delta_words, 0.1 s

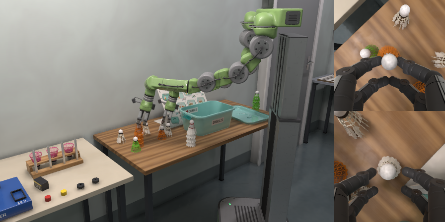R -11 723 1921, -27 96 3, 10 0 100, 41, tips 18 -29 146, 18 29 147, -18 28 147, -18 -29 146. L -152 643 1678, -27 96 3, 10 0 99, 19, tips 18 17 147, 18 -18 146, -18 -7 142, -18 6 142. Base. Camera 791, 0 32 95, 100 1 0

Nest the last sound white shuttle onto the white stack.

R right 0 tipaway 0 open 1t500499500i500500500m500500500r500500500 L down 1 tipaway 0 close 15t500488495i500518492m500505498r500495498 B500500500
